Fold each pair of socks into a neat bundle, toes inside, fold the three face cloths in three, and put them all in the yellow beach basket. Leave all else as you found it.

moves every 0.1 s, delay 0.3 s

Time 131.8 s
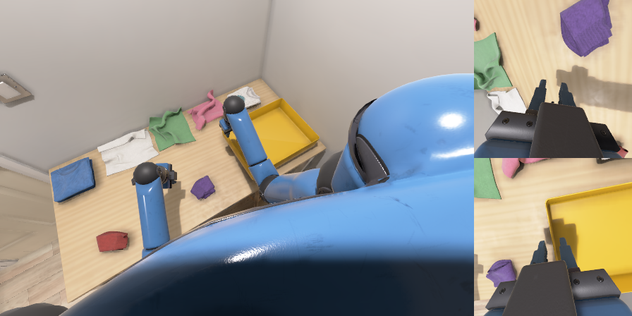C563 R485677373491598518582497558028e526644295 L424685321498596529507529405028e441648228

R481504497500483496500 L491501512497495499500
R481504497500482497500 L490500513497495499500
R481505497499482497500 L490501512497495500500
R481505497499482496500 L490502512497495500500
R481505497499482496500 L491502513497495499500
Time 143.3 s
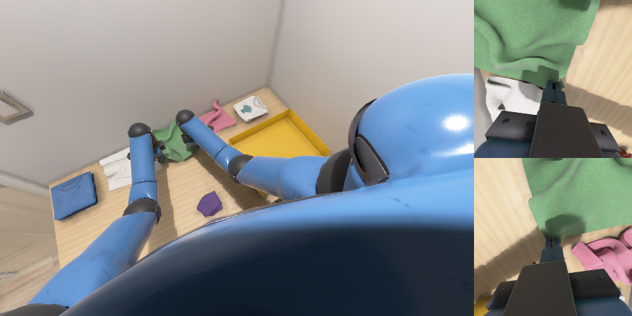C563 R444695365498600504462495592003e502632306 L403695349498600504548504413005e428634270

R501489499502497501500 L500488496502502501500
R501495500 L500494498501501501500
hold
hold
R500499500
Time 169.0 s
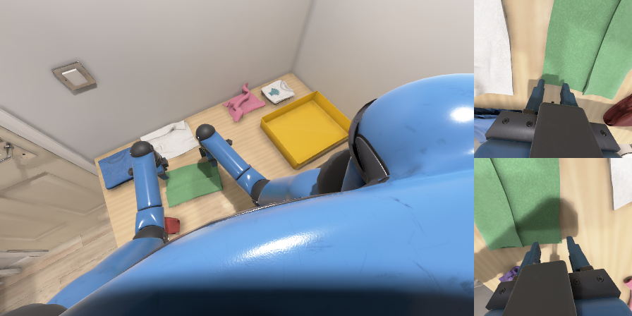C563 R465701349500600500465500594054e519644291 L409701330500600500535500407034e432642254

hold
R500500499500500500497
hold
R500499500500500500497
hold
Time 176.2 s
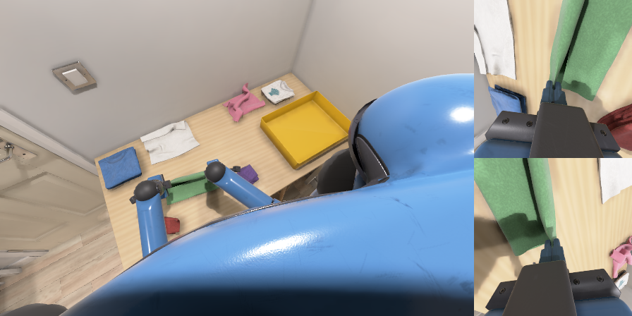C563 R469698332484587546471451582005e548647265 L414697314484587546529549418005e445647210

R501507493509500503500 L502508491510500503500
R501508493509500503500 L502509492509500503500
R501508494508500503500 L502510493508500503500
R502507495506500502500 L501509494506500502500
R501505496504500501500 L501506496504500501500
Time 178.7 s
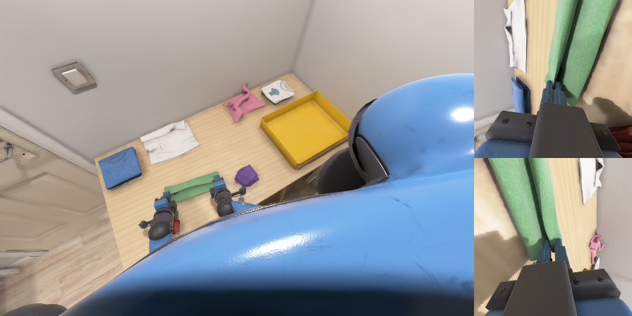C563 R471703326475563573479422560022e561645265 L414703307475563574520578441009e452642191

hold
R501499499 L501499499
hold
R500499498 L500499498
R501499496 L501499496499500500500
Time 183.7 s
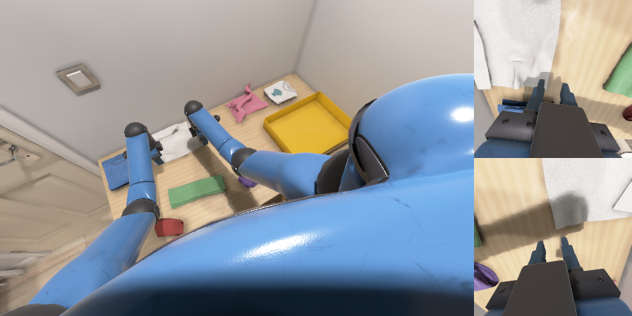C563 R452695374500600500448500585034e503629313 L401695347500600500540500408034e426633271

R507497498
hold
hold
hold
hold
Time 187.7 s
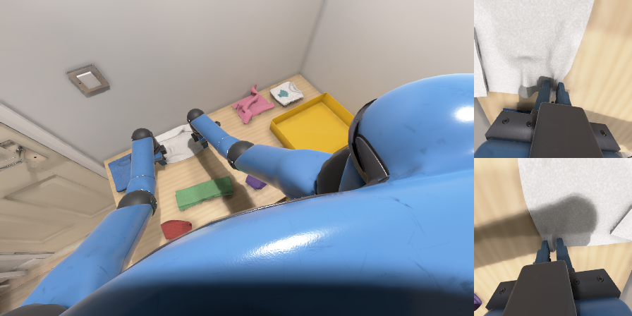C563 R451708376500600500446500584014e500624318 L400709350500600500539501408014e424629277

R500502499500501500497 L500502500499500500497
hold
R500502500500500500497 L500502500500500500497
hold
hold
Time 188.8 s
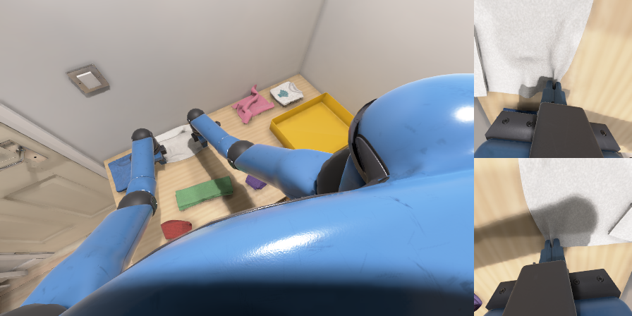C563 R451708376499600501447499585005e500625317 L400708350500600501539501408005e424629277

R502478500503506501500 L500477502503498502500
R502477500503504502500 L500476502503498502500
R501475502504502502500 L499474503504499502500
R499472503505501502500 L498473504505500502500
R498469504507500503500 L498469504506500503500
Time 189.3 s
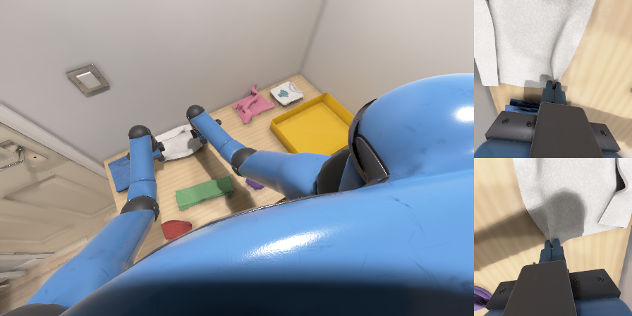C563 R452699376498600505456494590005e505631311 L400699351497600505543506410005e426632272

R498467504507500504500 L498466504507500504500
R498464504507500504500 L498465504508500504500
R498464505508500503500 L498464504508500503500
R498465505508500503500 L498464504508500503500
R498465505508500504500 L497465505508500504500
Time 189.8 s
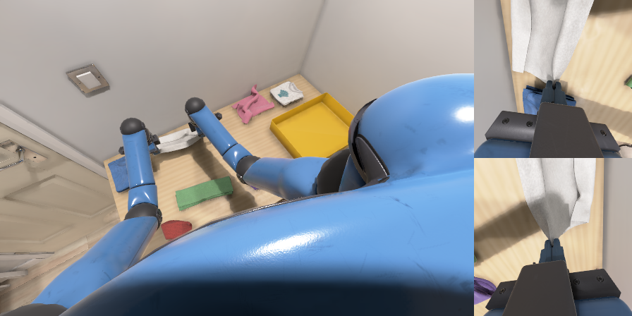C563 R451680378491598518458480588005e508634307 L399680354491598518542520412005e428635268

R498465504508500504500 L498465504507500504500
R499464503507500503500 L498464503507500504500
R499463504507500503500 L498463503508500503500
R498462504508500504500 L499462503508500503500
R498464503507500503500 L499464503507500504500
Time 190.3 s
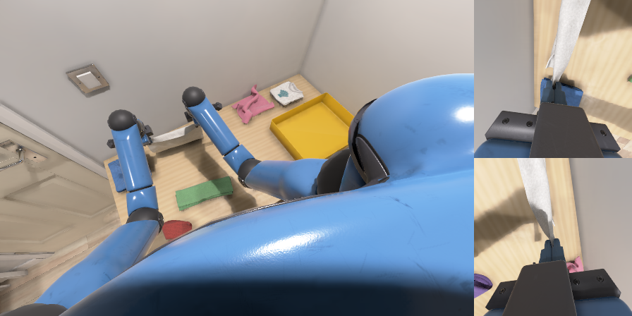C563 R451662380485594531460465585005e508635306 L398662356485594531540534415005e429636266

R499468502506500503500 L499468503506500503500
R499475502505500502500 L498475502505500502500
R500482502504500502500 L499482501504500502500
R500491501 L499491500
R500498500
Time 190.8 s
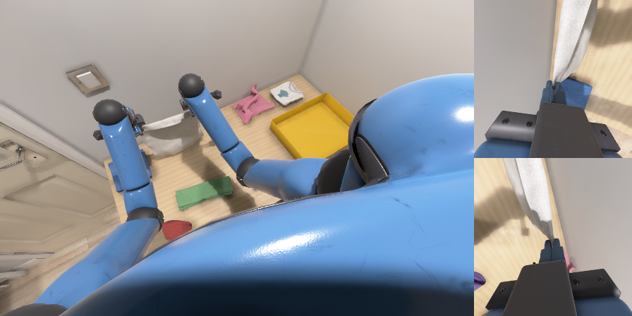C563 R450643382479588543462452579005e506634307 L398642357480588543538548421005e428635268

L500500500
hold
hold
hold
hold
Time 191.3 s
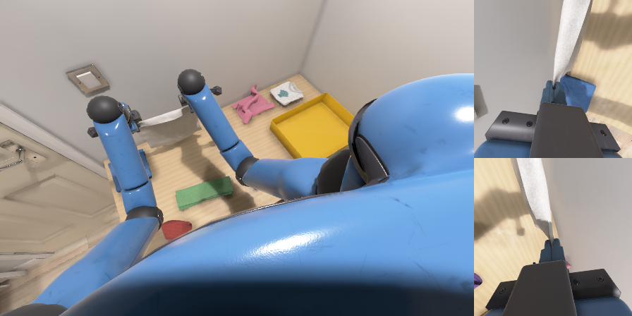C563 R450639382478587545463450578005e506634307 L397639357478587545537550422005e428635268

L499499499
hold
hold
hold
hold
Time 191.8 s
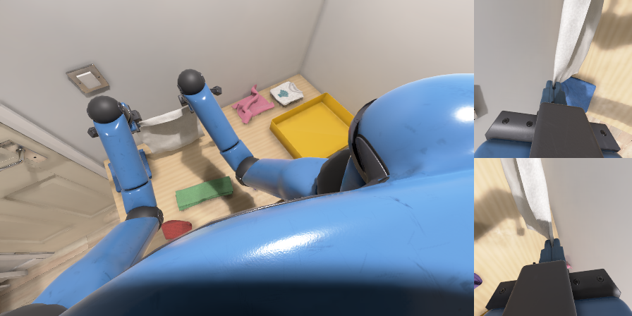C563 R450639382478587545463450578005e506634307 L397639357478587545537550422005e428635268

hold
hold
hold
hold
hold
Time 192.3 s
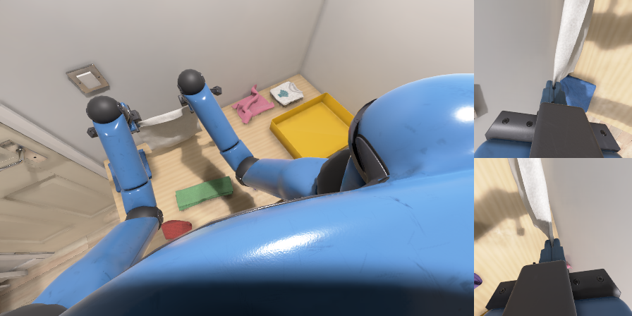C563 R450639382478587545463450578005e506634307 L397639357478587545537550422005e428635268

hold
hold
hold
hold
hold
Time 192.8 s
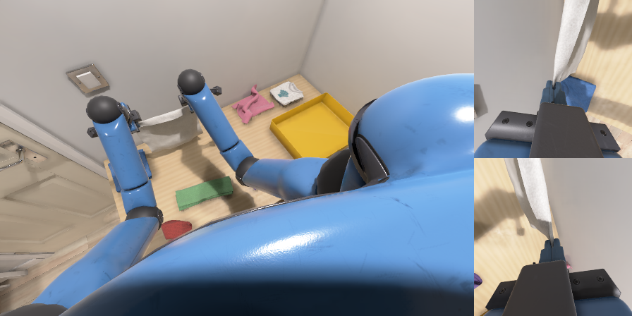C563 R450639382478587545463450578005e506634307 L397639357478587545537550422005e428635268

hold
hold
hold
hold
hold
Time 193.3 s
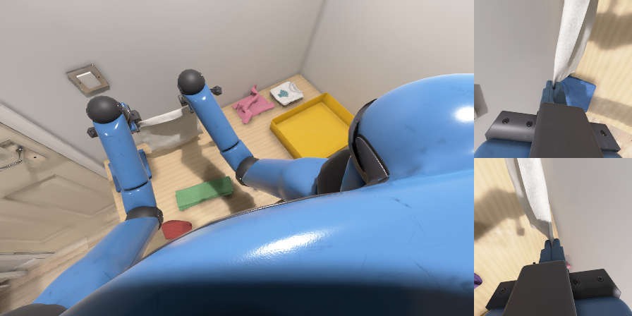C563 R450639382478587545463450578005e506634307 L397639357478587545537550422005e428635268

hold
hold
hold
hold
hold
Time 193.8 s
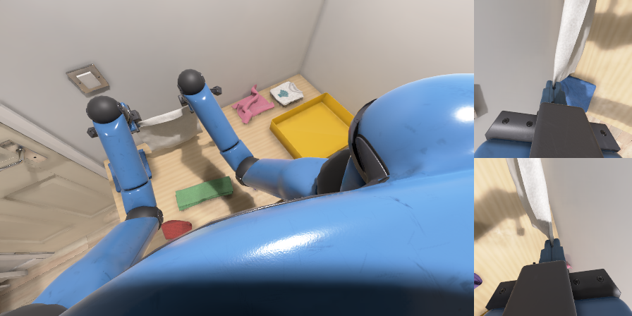C563 R450639382478587545463450578005e506634307 L397639357478587545537550422005e428635268

hold
hold
hold
hold
hold
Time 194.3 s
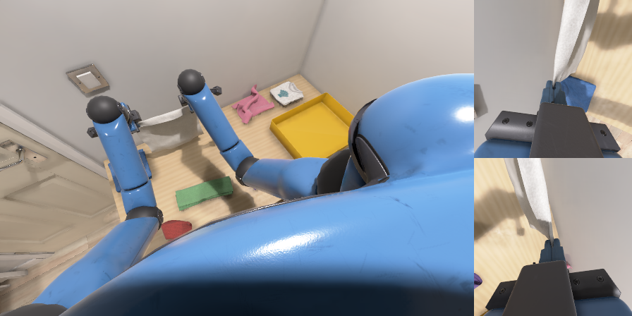C563 R450639382478587545463450578005e506634307 L397639357478587545537550422005e428635268

hold
hold
hold
hold
hold
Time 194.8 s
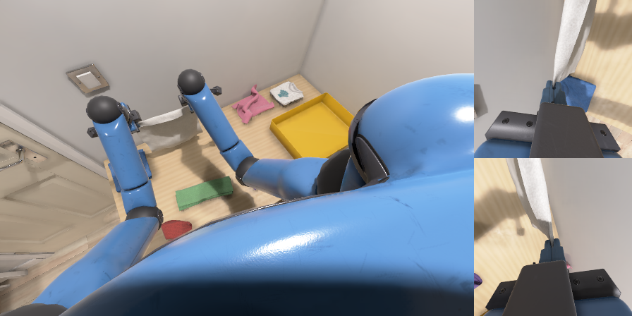C563 R450639382478587545463450578005e506634307 L397639357478587545537550422005e428635268

hold
hold
hold
hold
hold
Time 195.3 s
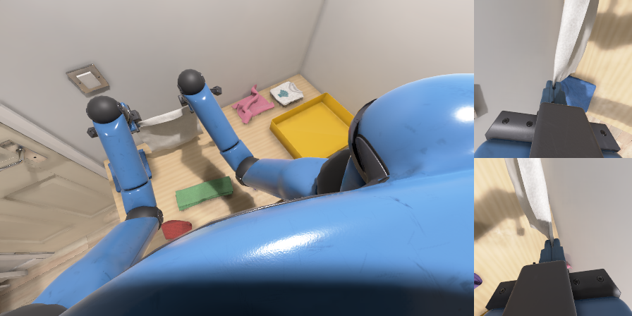C563 R450639382478587545463450578005e506634307 L397639357478587545537550422005e428635268

hold
hold
hold
hold
hold
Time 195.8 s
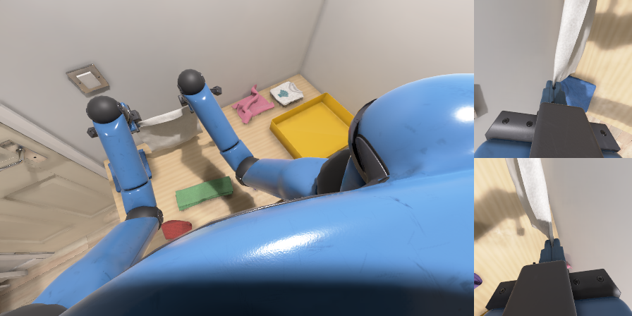C563 R450639382478587545463450578005e506634307 L397639357478587545537550422005e428635268

hold
hold
hold
hold
hold
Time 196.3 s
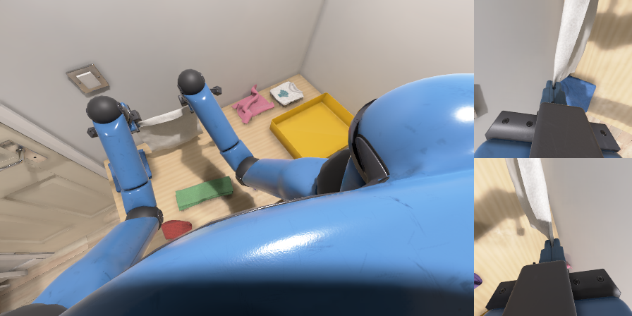C563 R450639382478587545463450578005e506634307 L397639357478587545537550422005e428635268

hold
R500500499 L501501500
R501507498 L501508498
R502515497 L501515497
R502520495 L502520495
R503522493 L504522493
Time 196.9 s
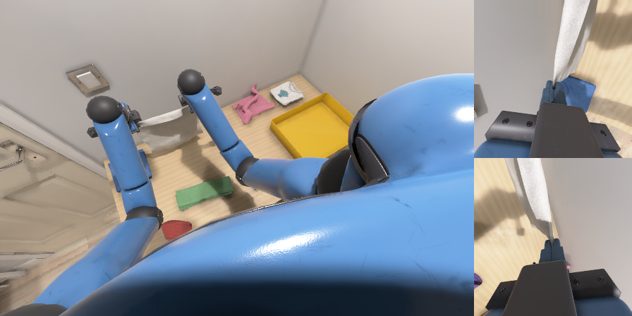C563 R450640382478587545463450578005e507634306 L397640357478587545537550422005e429635268

R505521490 L505521490
R506518487499500499500 L506518487499500500500
R507516484498500499500 L507516484498500499500
R509516482498500499500 L509516482497500498500
R510517480497500498500 L510517480497500498500
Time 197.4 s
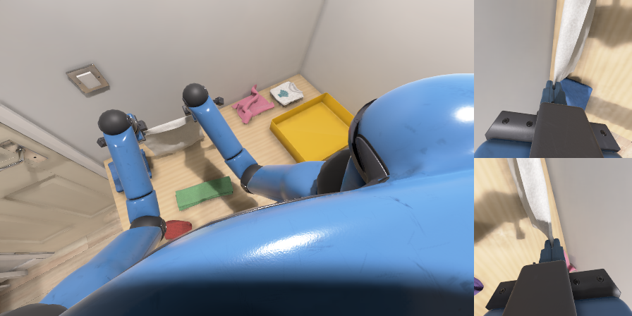C563 R452651378478587545463450578005e512639300 L399651353478587545537550422005e431640259

R510517479496500498500 L510517479496500498500
R510520479495500498500 L510520479495500498500
R510522478494500497500 L511522478495500498500
R511524477493500497500 L511524476493500497500
R511525476493500497500 L511525476492500496500
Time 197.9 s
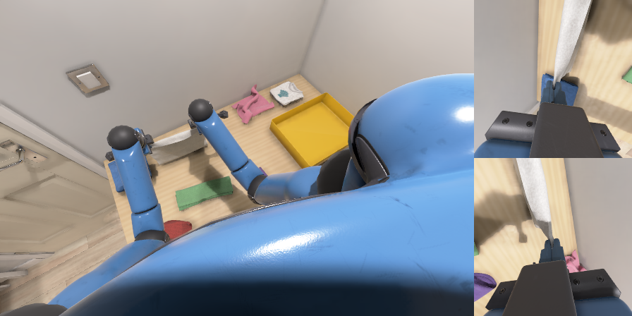C563 R457661368481590540461456581005e518643292 L404661343481590539539543419005e434644250

R511525476492500496500 L511525477492500496500
R511524477492500496500 L511524478493500497500
R510523478493500497500 L510523478493500497500
R510521479493500497500 L510521478493500496500
R510521479492500496500 L510521479493500496500
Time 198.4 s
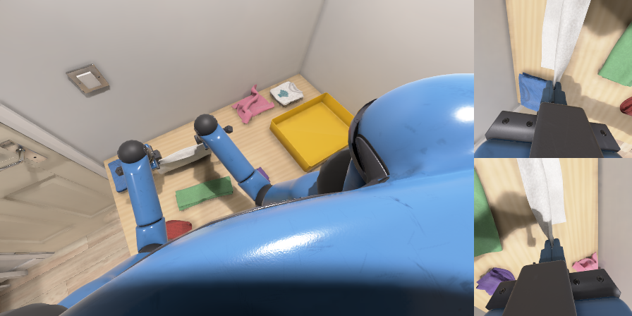C563 R463674355487595527459470586005e524646285 L410674330487595527541530414005e437646241

R510521479493500496500 L510521479492500497500
R509520481493500497500 L509519481493500497500
R508517483494500498500 L508517483494500497500
R506513487495500498500 L506513487495500497500
R504508491497500498500 L504508491497500498500
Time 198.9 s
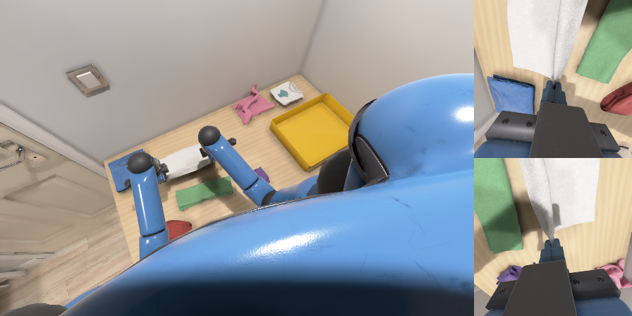C563 R469688343494599513457486589005e528647281 L416687317493599513543515411005e439647234

R502504495498500499500 L502504495
L501501498499500500500
L500500500
hold
hold
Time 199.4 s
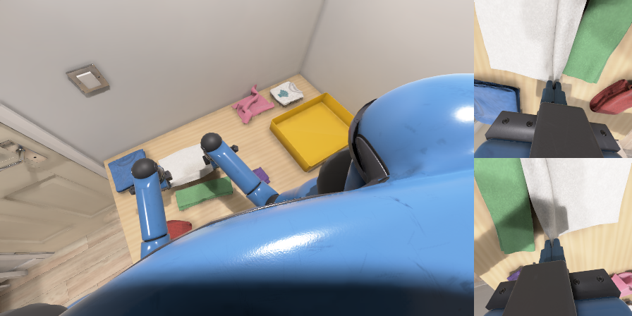C563 R471692338496600508457491590005e530647279 L418692313496600508543509410005e440648232

hold
R500499500
R499499500
hold
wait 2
R501502498 L502502497
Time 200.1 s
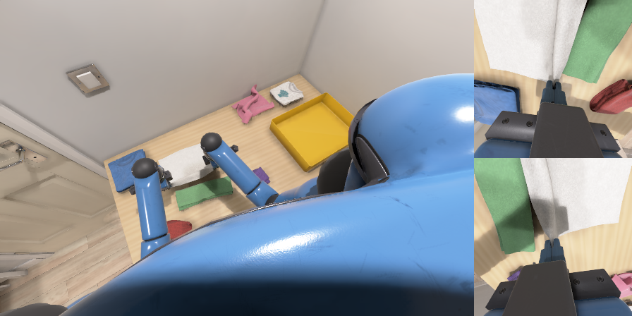C563 R470692338496600508457491590005e529647279 L418692313496600508543509410005e439648232

R502504496498500499500 L503504495498499499500
R503505495497499498500 L503506494497499498500
R503506496496499498500 L502506495496500498500
R502507497496500498500 L502506496496500498500
R500506498496500498500 L501506497496499498500
R499504501496500498500 L499504500496499498500
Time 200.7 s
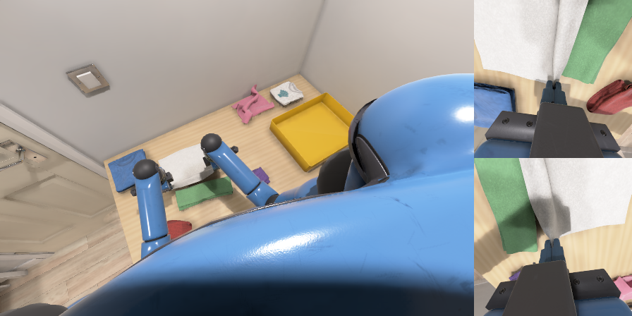C563 R471694337498600504456496590005e529647279 L419694311498600504544504410005e439648232

R498502504496500498500 L498503504495500498500
R496502508495500498500 L496502509495500498500
R495502511495500498500 L495502511495500498500
R495502512495500498500 L494502512495500497500
R494503512494500497500 L494503512495500497500
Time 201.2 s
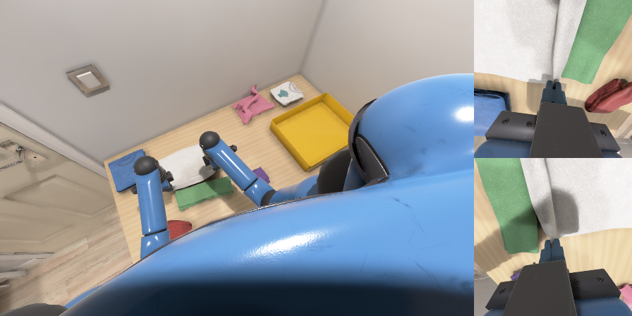C563 R470696338502600496456505590005e525646284 L419697312502600495544495411005e438647238

R494505511493500496500 L495504511493500497500
R495506511492500496500 L495506511491500496500
R495508511490500495500 L494508511490500495500
R495510511488500495500 L494509511489500494500
R495510510488500495500 L495510511489500494500
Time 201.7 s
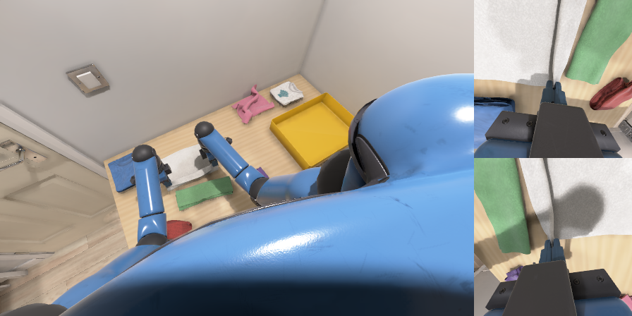C563 R467699344508598483457519588005e516642295 L416699319508598483544481412005e433643252

R495509510489500495500 L496509509489500495500
R496507507492500496500 L497507507491500496500
R498505504494500497500 L498505505494500497500
hold
L500500499499500500500
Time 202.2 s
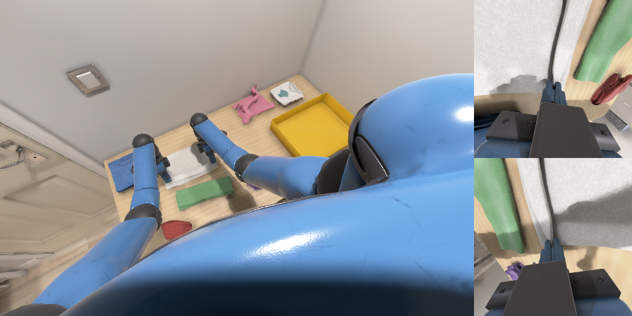C563 R465705350518591462460542582005e504630311 L413705324519591462540458419005e426633271

hold
hold
R500500500500500500517 L500500500501500500517
R500499501
R500499501501500500500 L499499501501500500500
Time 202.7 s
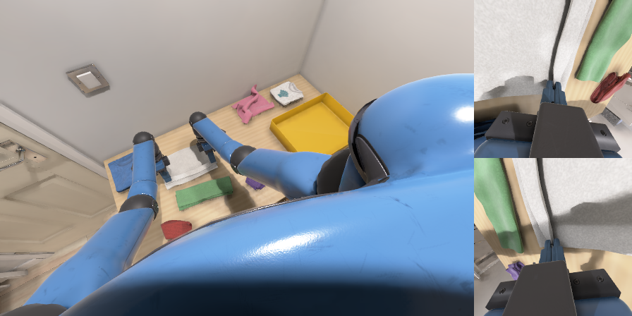C563 R465705350519590461460543581005e502628315 L413705325519590461540456419005e425630275

R500499500 L500498501501500501500
R500499500502500501500 L500498500502500501500
R499498501 L499499501502500501500
R498499503502500501500 L498500503
R496500507 L497500506501500501500
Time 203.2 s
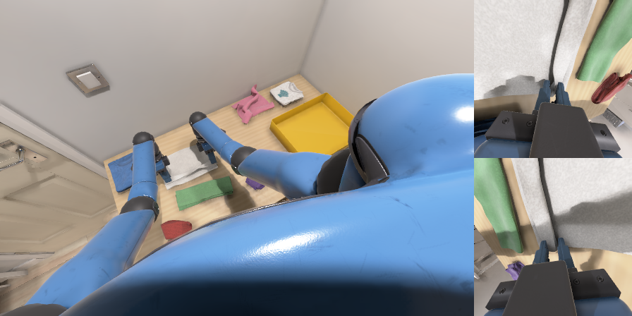C563 R465704351518591463460541582022e503629313 L412704325518591463540459418022e426632272

R495501510501500501500 L495500510502500501500
R494500513502500501500 L494500514502500501500
R494500514503500501500 L493500515502500501500
R494500514503500501500 L493500514503500501500
R493498514504500502500 L493498513505500502500
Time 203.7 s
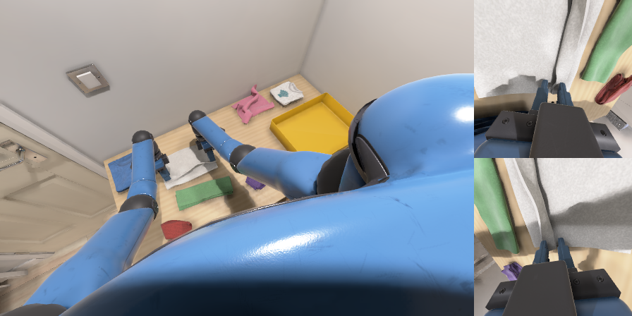C563 R462705356516593466459538583022e501626316 L410705330517593466541462417022e425629276

R493495514506500503500 L493495514506500503500
R493493514508500504500 L493493514508500504500
R493491515510500505500 L493491515510500505500
R493489515511500505500 L493489514511500505500
R493488514511500505500 L493487515511500505500
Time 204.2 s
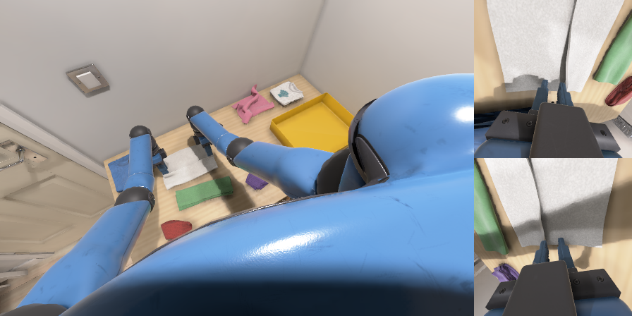C563 R458702364511597477458526587022e500624318 L406703338511597477543474413022e424627278

R493488513511500505500 L494489513510500506500
R494489512510500505500 L495490512510500505500
R496492509508500504500 L496491509508500504500
R497494507506500503500 L497493506506500503500
R499497503 L498497503
